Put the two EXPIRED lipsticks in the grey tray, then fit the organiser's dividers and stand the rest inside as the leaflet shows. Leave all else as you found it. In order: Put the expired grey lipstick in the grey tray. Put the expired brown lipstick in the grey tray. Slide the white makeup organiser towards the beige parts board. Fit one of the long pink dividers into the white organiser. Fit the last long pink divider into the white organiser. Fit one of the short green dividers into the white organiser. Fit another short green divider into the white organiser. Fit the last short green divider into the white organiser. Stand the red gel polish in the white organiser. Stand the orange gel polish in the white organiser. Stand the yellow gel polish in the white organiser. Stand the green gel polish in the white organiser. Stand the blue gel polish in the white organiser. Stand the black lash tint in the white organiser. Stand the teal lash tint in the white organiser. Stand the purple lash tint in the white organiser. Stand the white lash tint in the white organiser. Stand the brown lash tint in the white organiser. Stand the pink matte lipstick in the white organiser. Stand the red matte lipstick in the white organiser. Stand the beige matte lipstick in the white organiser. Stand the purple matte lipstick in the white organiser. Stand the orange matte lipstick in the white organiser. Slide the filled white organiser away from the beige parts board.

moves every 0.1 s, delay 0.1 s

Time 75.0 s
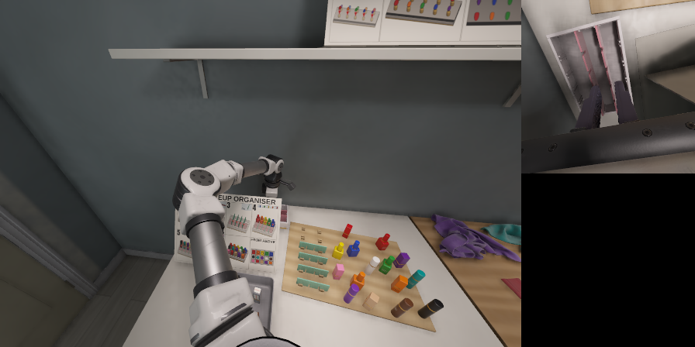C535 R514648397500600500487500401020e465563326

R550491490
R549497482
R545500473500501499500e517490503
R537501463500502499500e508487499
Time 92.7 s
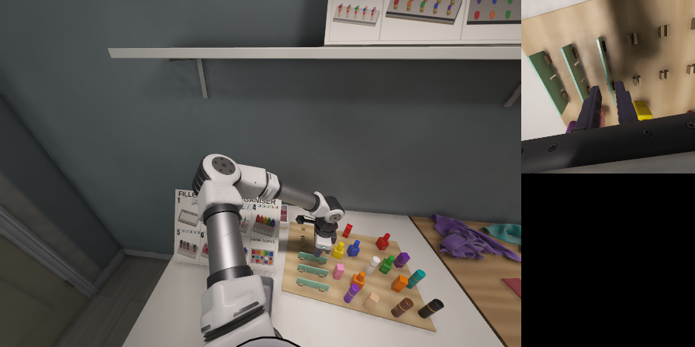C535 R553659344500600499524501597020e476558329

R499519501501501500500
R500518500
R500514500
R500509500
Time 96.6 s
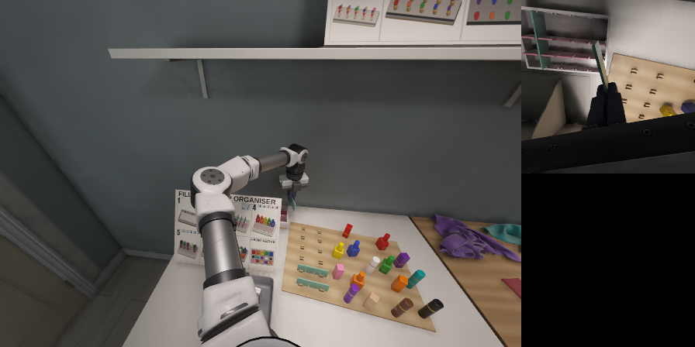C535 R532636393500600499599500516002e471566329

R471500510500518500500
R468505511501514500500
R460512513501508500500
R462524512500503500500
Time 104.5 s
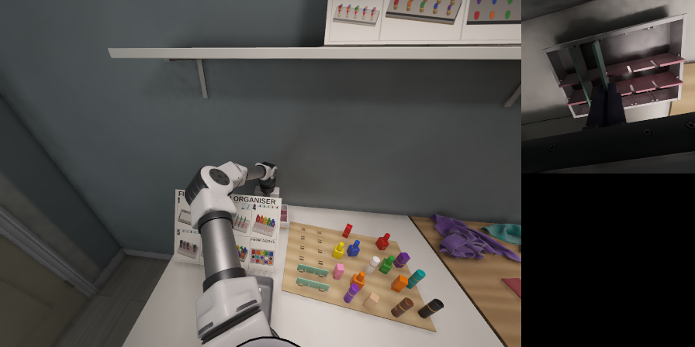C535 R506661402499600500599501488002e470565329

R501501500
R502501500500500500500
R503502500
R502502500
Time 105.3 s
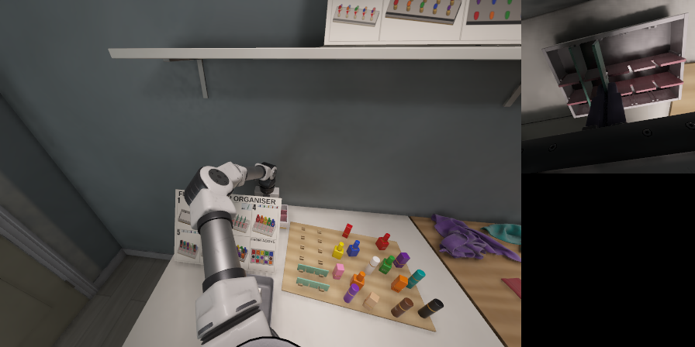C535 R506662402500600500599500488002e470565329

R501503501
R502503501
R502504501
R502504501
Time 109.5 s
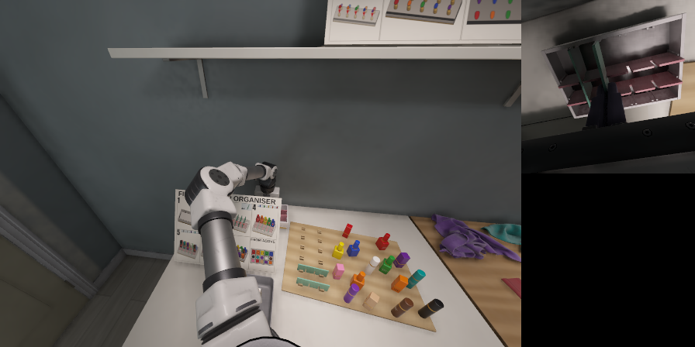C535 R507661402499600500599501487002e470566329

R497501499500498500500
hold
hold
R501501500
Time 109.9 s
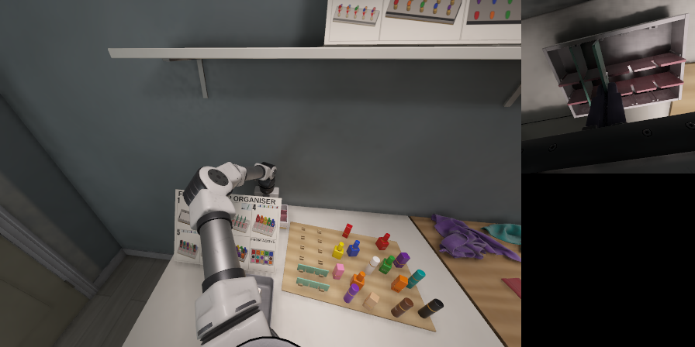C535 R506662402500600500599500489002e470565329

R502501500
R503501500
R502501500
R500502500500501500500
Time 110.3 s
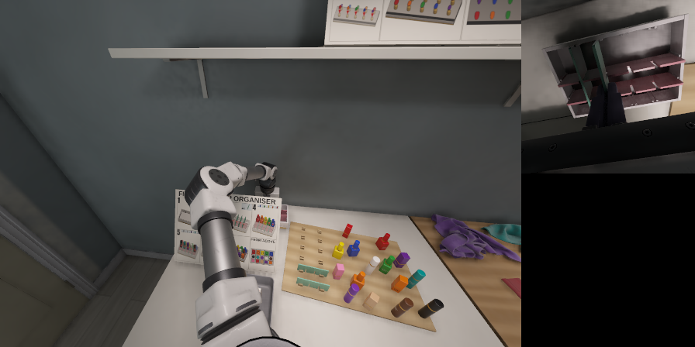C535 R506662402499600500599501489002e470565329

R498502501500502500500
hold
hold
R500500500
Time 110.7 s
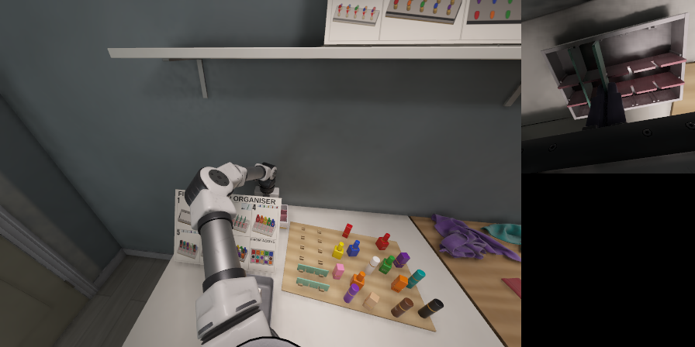C535 R506662402499600500599501487002e470566329

R502501500
hold
hold
R500501500
R499502500500499499500
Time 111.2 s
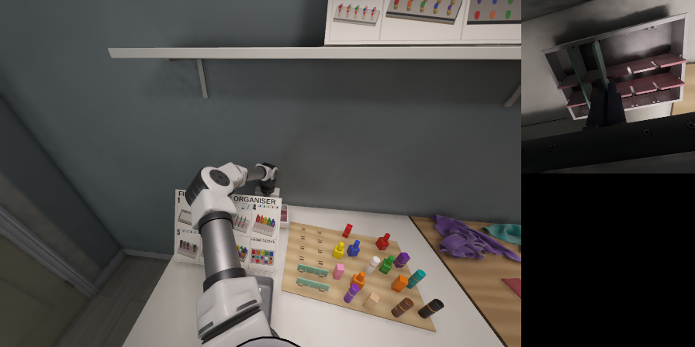C535 R507662402499600500599501487002e470566329

R499504500
R499505500
hold
R500501500
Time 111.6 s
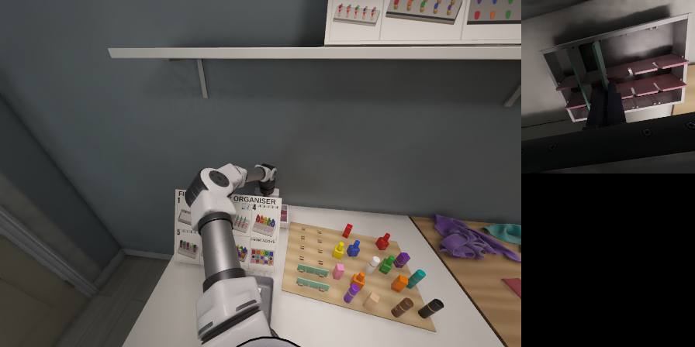C535 R506664402500600500599500488002e470567329

hold
hold
R500507500
R500513500
R500514500
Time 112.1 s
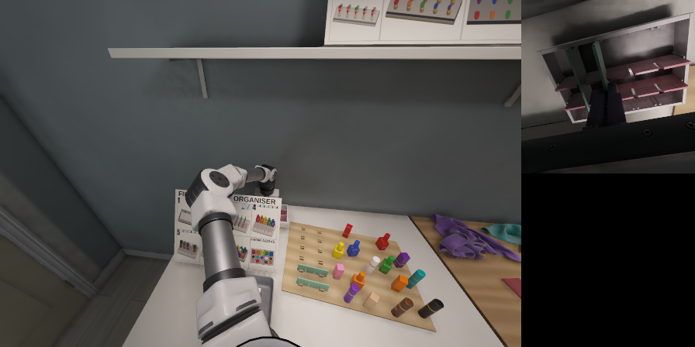C535 R506665402500600500599500488002e470568329

R500510501
R500505500
R500503500
hold
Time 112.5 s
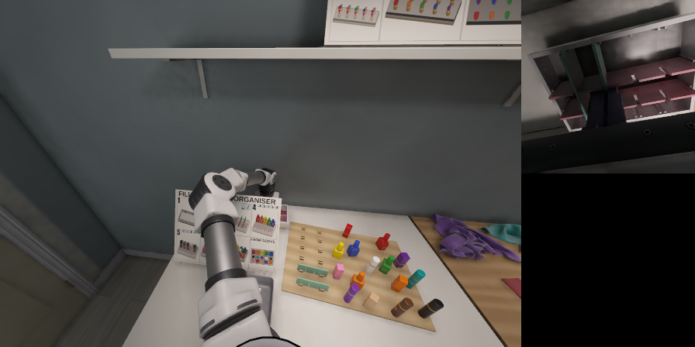C535 R506669402500600500599500488002e471571330

hold
R500503500501500500518
hold
hold
R500502500500500500500
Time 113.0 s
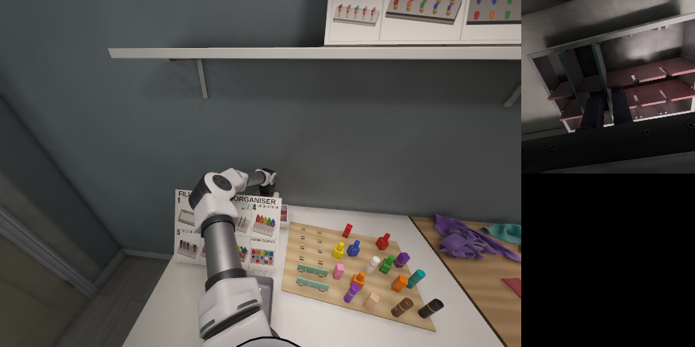C535 R506670402499600500599501488019e471571330

hold
hold
R500495500
R499488500
R500479500
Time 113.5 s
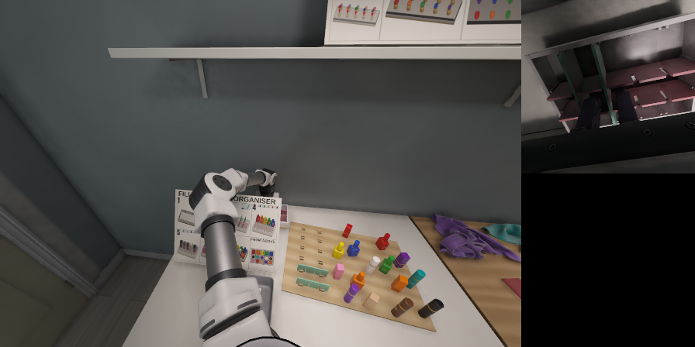C535 R506669402499600500599501488020e471570330

R500472500
R503464499500501500500
R507457497500503500500
R513458496500507500500e497483495
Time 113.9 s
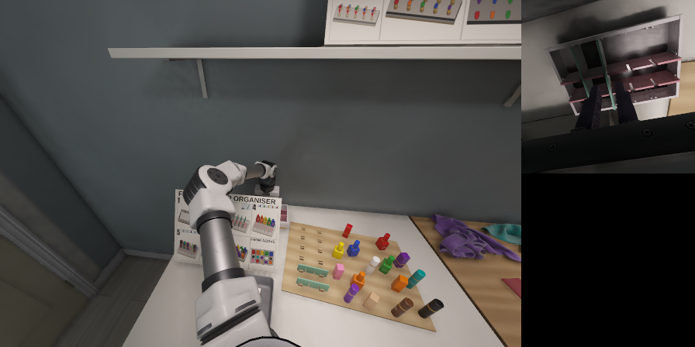C535 R507657402499600500599501487020e470563328

R520468494500513500500
R526480492500518500500
R531489490500519500500
R533494489499519500500
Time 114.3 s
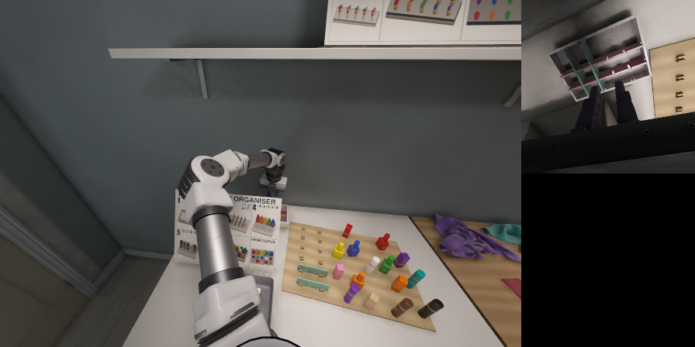C535 R515643400499600501595501470020e470557327

R534498489499519500500
R533500487500519500500
R531501483500519500500
R528500479500519500500
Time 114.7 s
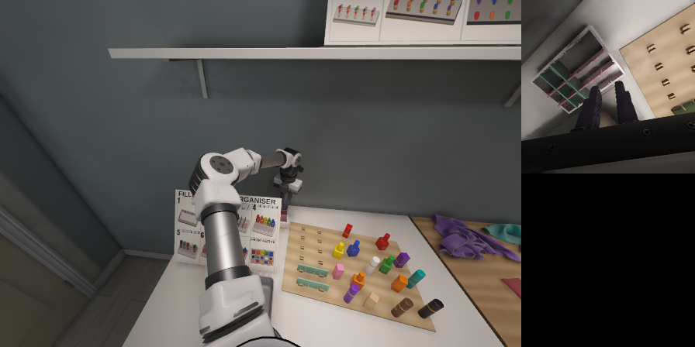C535 R529642394499600500583501444020e475556328

R524500475500518499500
R518500471500518499500
R512500468500519500500
R508500465500519500500e488497495
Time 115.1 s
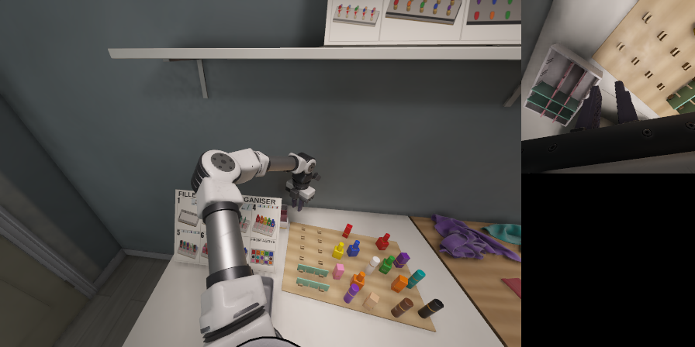C535 R540642384500600500564500423020e475554328

R505500465500519500500e483503495
R503500465499518500500e485502495
R504500465499518500500e488498494
R504501465500519500500e487502495
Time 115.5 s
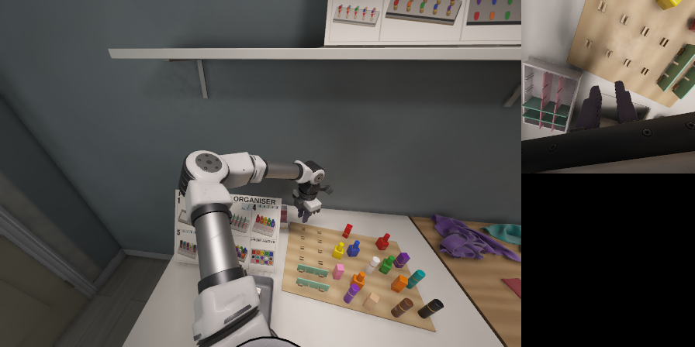C535 R543642369500600500539500408020e469553325

R504501465500519500500e486510497
R503503465499519500500e489509498
R503505465499518500500e494503498
R504507466500518500500e495501498
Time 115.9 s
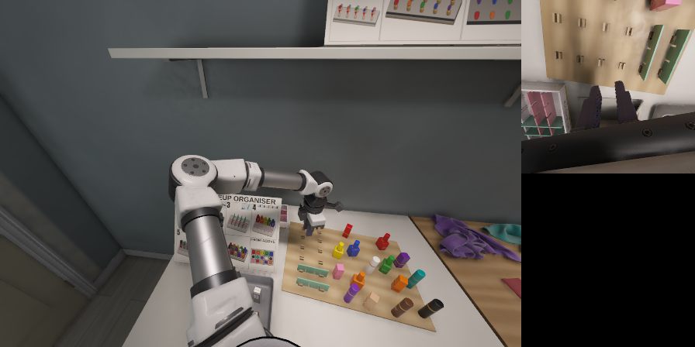C535 R544642353500600500511500401020e464555324

R504510467500519500500
R503517469499517501500
R503525473499514501500
R503528480500509500500
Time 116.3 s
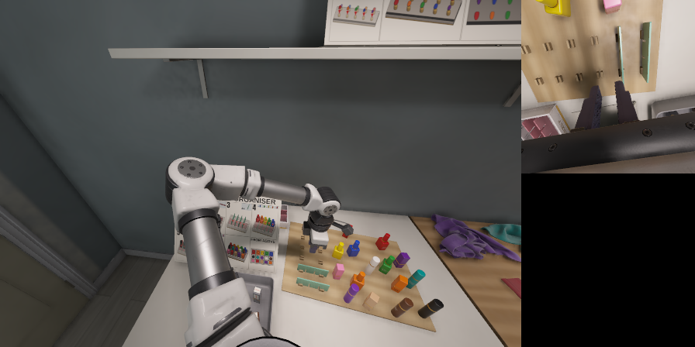C535 R546647339500600500484500401020e463556324

R501526490500504500500
R500519496
R500510499
R500504500
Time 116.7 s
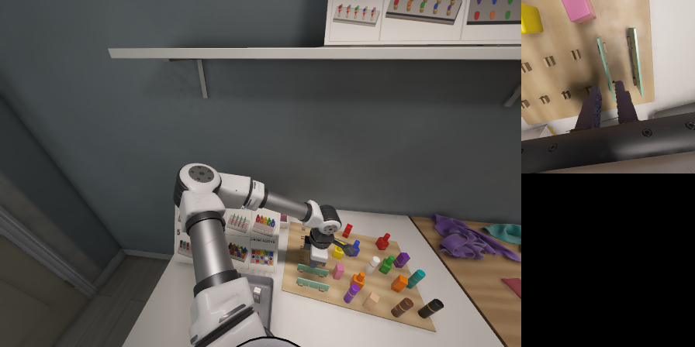C535 R547657333500600500475500403020e465562326

hold
hold
hold
R500506500
R501513500
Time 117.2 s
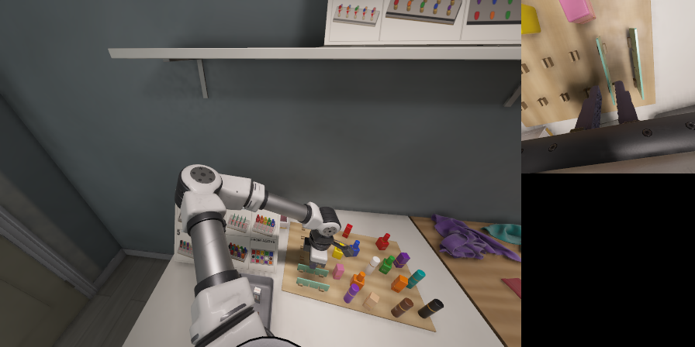C535 R547658333500600500475500403020e465562326

R501519500
R501520500
R500517499
R500513500
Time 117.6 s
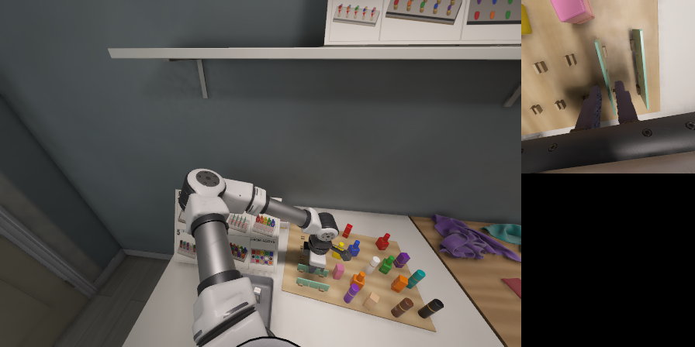C535 R547666333500600500476500403020e467567328

R500509500
R500505500
R500502500
hold
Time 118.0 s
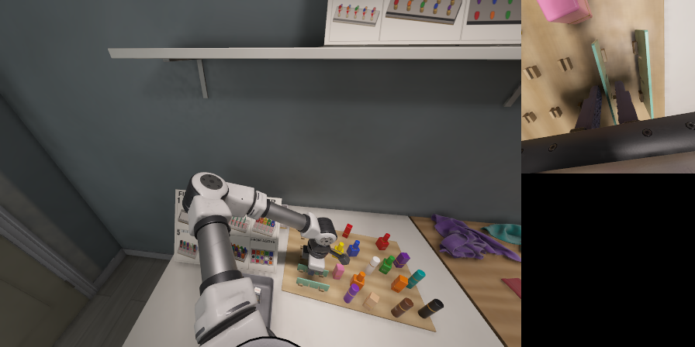C535 R547670333500600500475500403020e467569328

hold
R500500500500499500480
hold
hold
hold
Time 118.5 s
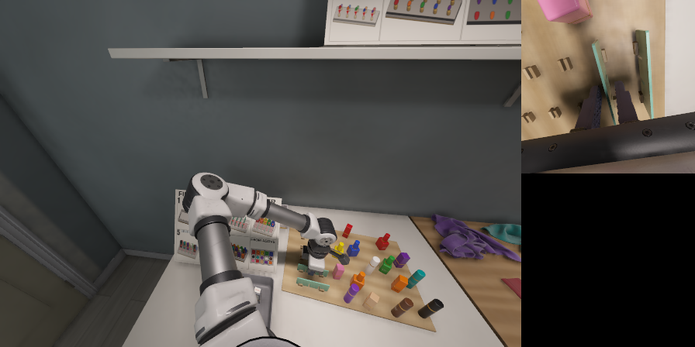C535 R547670333500600500476500403016e467569328

hold
hold
R500498500
R500491500
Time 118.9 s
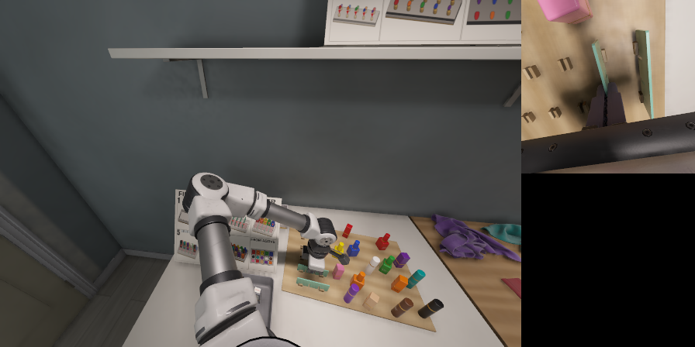C535 R547670333500600500476500403002e467569328

R500481500
R500467500
R500456500
R499451503
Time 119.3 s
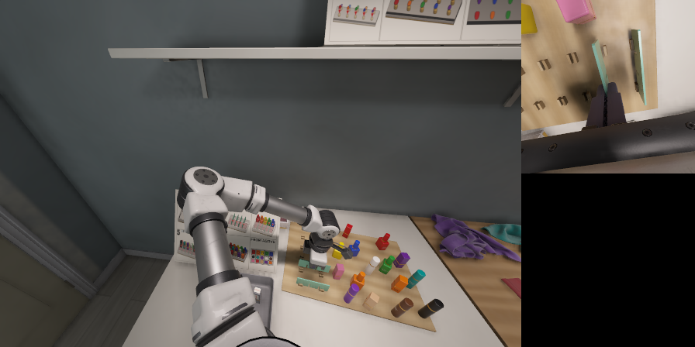C535 R547659333500600500476500403002e466564327

R499452509499499500500
R499463516499492499500
R498475522500485500500
R497484526500482500500
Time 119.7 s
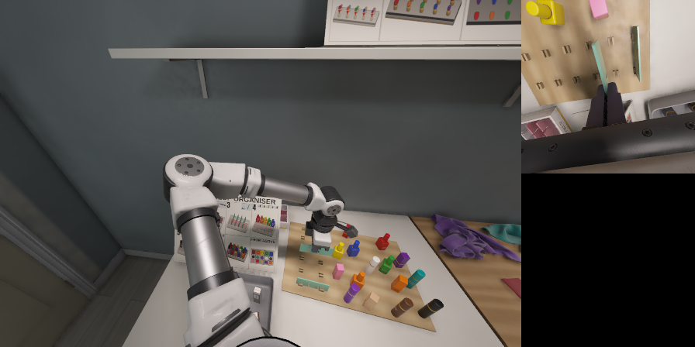C535 R546641338501600499484500401002e463554323

R497489529500482500500
R496493531500482500500
R496495531500482500500
R497497531500482500500
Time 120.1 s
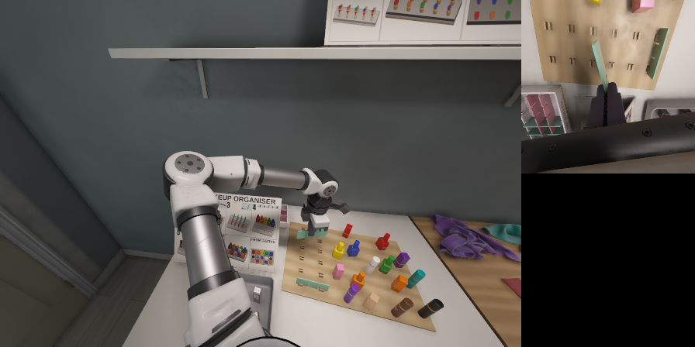C535 R545637351500600499512499401002e463552322

R497499531501482500500
R496500531501482500500
R496500531501483500500
R497500531500483500500
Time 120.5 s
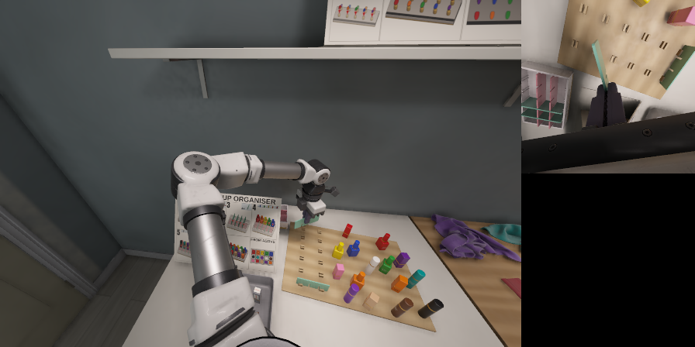C535 R543636364500600500538500408002e466553324

R497500532500482500500
R496499532501482500500
R494499531501482500500
R492500530500482500500
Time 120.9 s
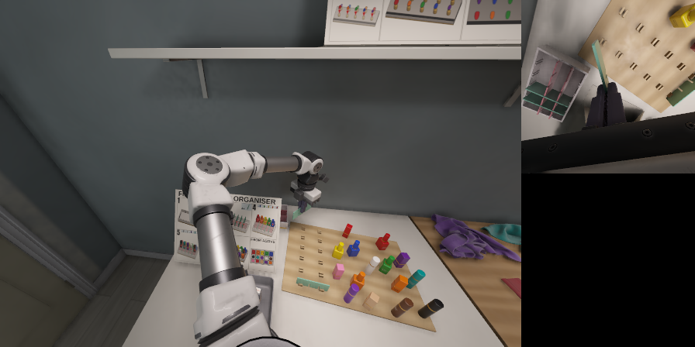C535 R541636378500600500562500421002e470555326

R489500529500482500500
R485500526501482500500
R480500524501482500500
R476500521501482500500
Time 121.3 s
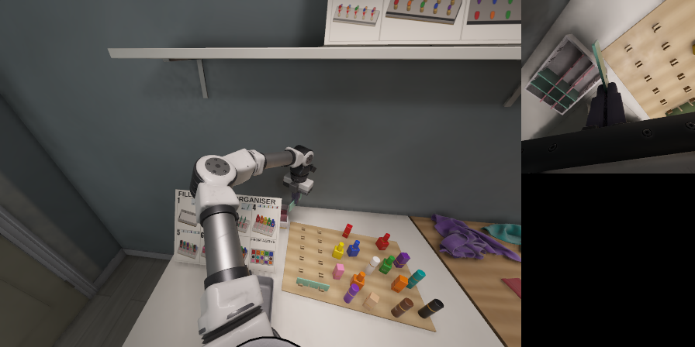C535 R536636390500600500581500441002e474558328

R474500517500482500500
R472502513500482500500
R472505511500483500500
R474512510500483500500
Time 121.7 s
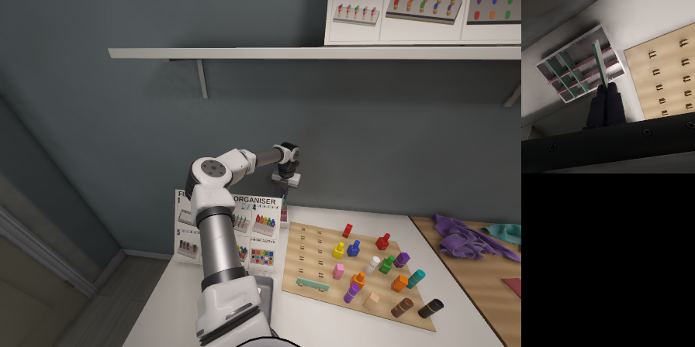C535 R524637397500600500594500465002e471559328

R477519509500483500500
R484530507500487501500
R489536504501493501500
R495533502501497500500
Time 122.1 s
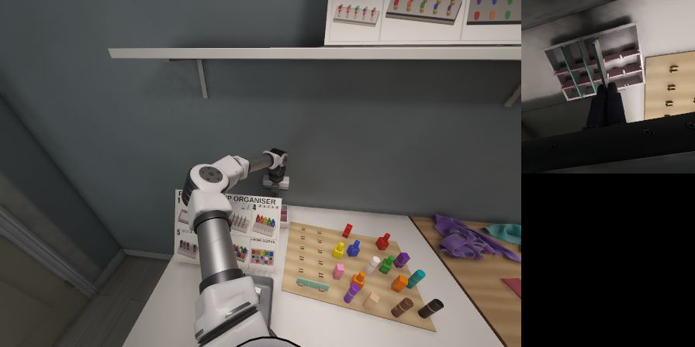C535 R516647401499600500599501486002e469563328

R498524501
R500513500
R500505500
R500501500
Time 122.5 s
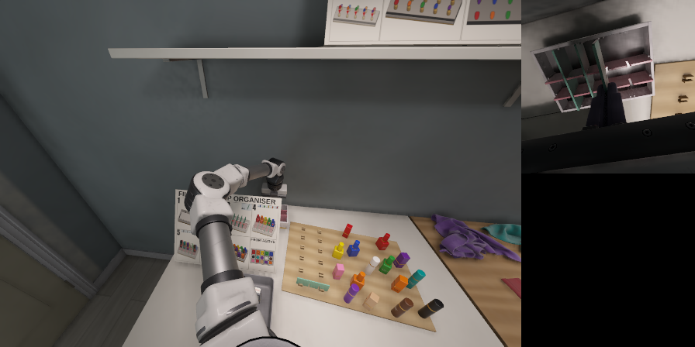C535 R515656401500600501599501488002e468569329

hold
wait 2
R501504500499501500500
R502509499
R502512499
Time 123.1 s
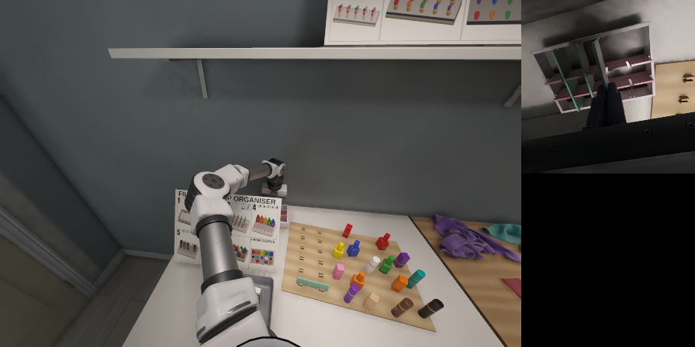C535 R515657401500600500599501487002e469570329

R501511500
R500508500
R500504500
R499502500500499500500
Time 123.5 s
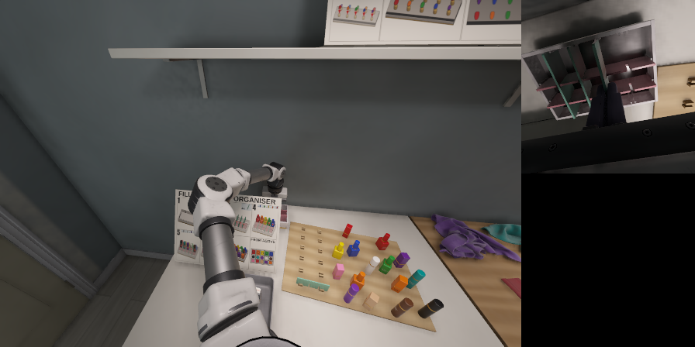C535 R515661401499600500599501487002e470572330

R498501500
R498501500
R498501501500501500500
R500501500500502500500
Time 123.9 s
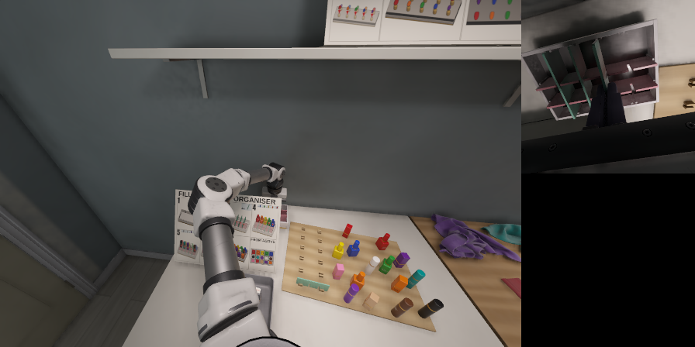C535 R515662401499600500599500488002e469572330

R501501500
R502501500
R502500500500500500500
R501501500
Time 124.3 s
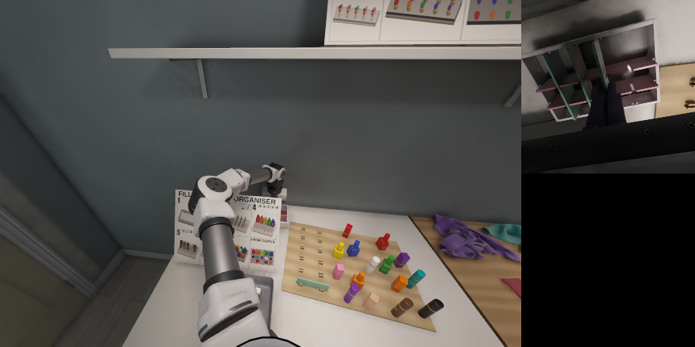C535 R515662401499600500599501486002e470573330

R500502500
R500505500
R500507500
R500505500
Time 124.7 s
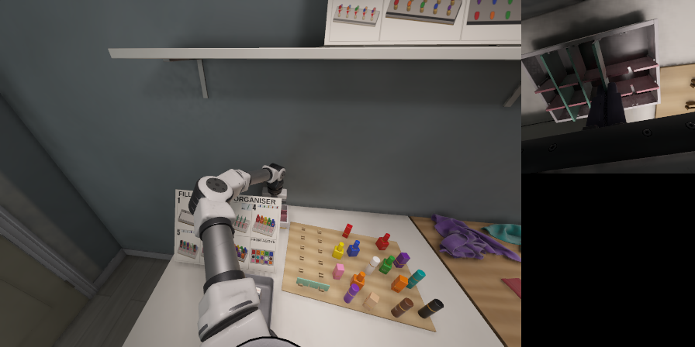C535 R515663401499600500599501486002e470573330

hold
hold
R501506500
R501512500
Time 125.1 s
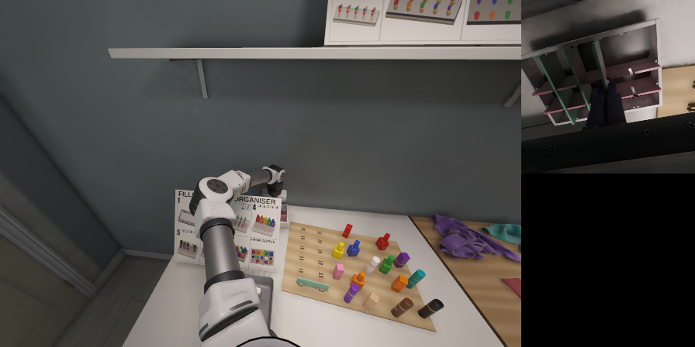C535 R515664401499600500599501486002e470574330

R500513500
R500509500
R500504500
hold
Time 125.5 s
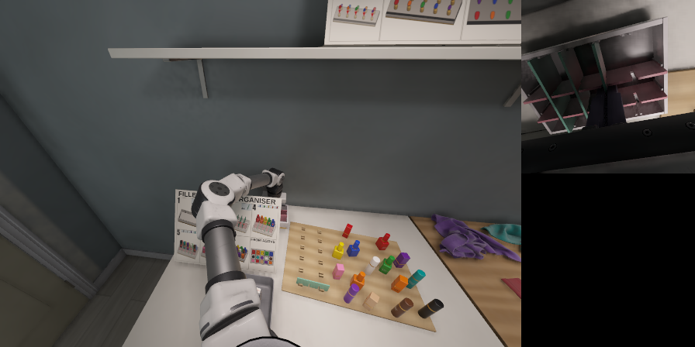C535 R515669401500600500599500486002e470577330

hold
R500501500500499500518
hold
R500501500500500500500
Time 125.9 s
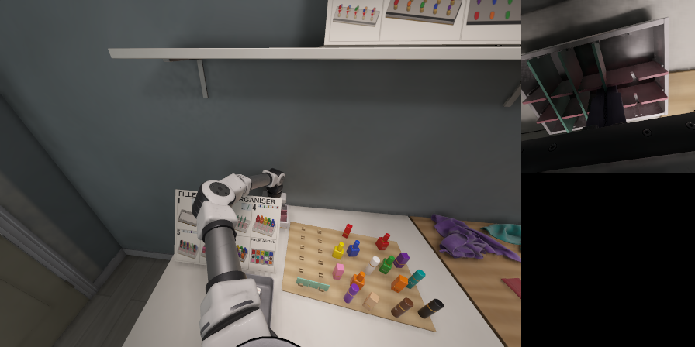C535 R515669401499600499599501487002e471577330

hold
hold
hold
hold
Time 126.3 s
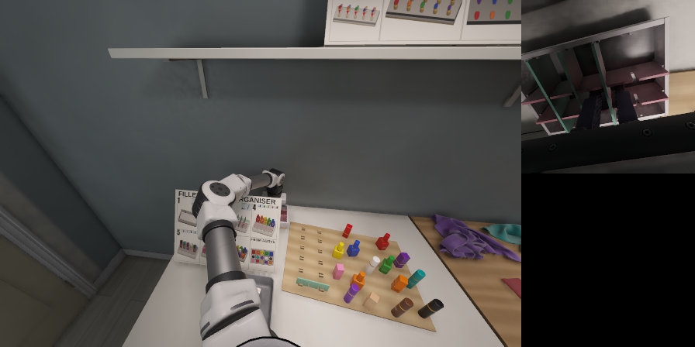C535 R515669401499600499599501487020e471577330

hold
R500496500
R500489500
R500479500
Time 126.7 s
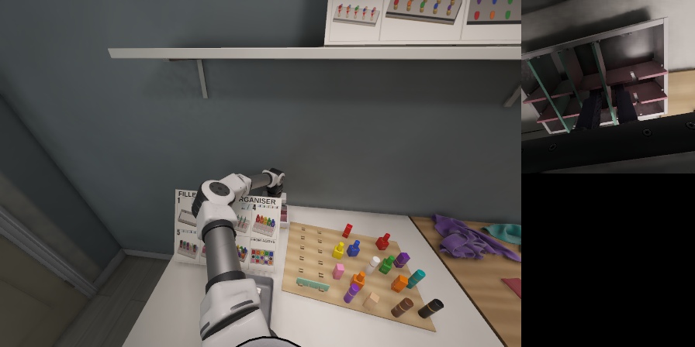C535 R515668401499600499599500487020e471577330

R500472500
R502464499500501500500
R505456498500503500500
R512457495500508500500
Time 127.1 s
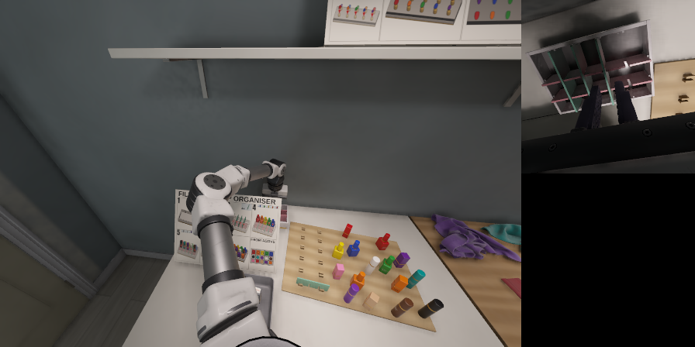C535 R516654401499600500599500486020e469570329

R520467492499514500500
R528480489499517500500
R533490488500518500500
R533497484500519500500
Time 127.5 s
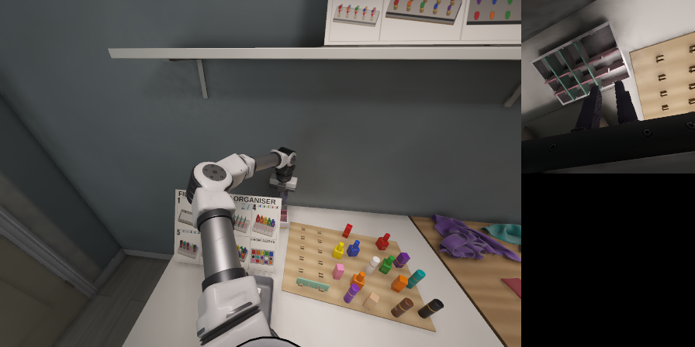C535 R525642397499600500594500466020e471562328

R531499480500519500500
R527500475500519500500
R521500470500519500500
R515500467500518500500
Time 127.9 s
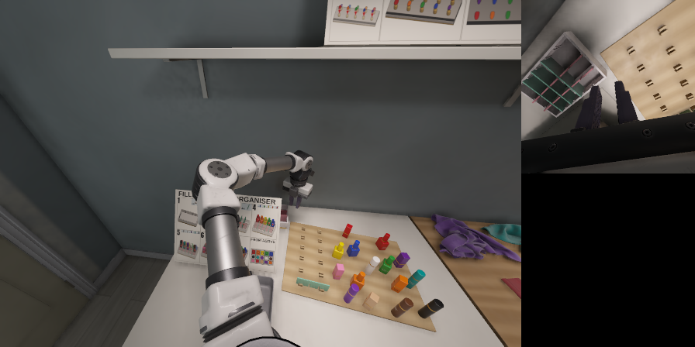C535 R538641387499600500580501440020e474560329

R510500465500518500500
R507500463499519499500
R504500463499519500500
R503500463500518500500
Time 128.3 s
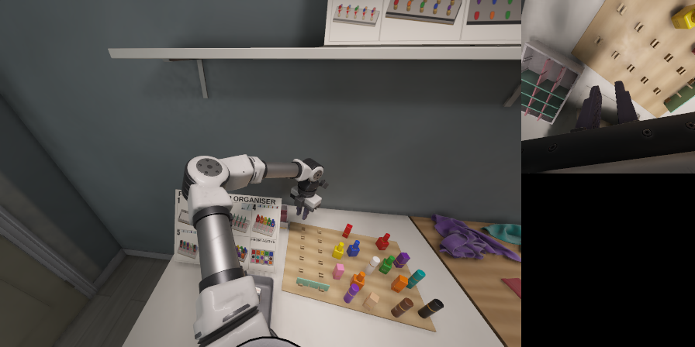C535 R542641372500600500560500420020e470557327

R504500463500518500500e491491493
R504501462499519500500e493492494
R503501463499519500500
R503501463499518500500
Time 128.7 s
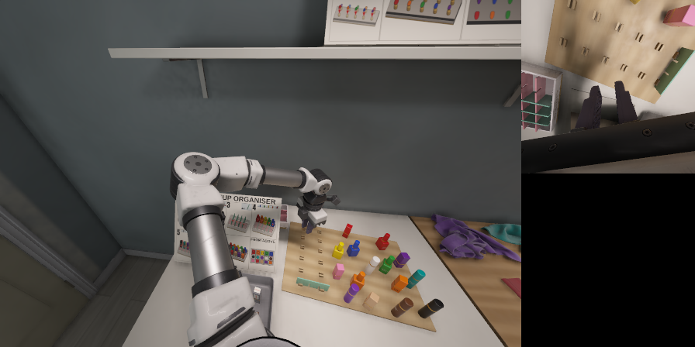C535 R544641355500600500535500406020e466553324

R503501462499518500500e491507498
R504502462499519500500e490514500
R504504463500519500500e494509500
R503507464500518500500e500506501
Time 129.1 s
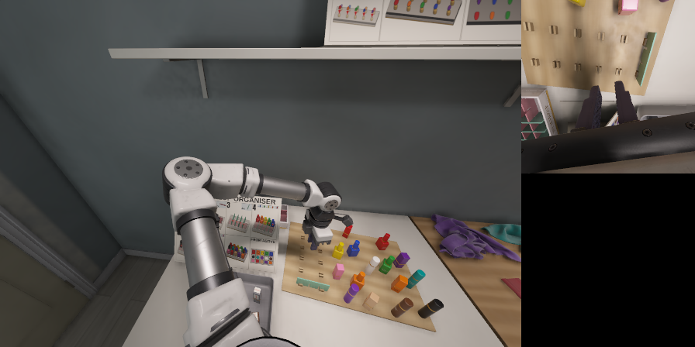C535 R546642339500600500507500400020e462555323

R503510465499518500500
R503517467499517500500
R503526472500514501500
R503529480500509500500
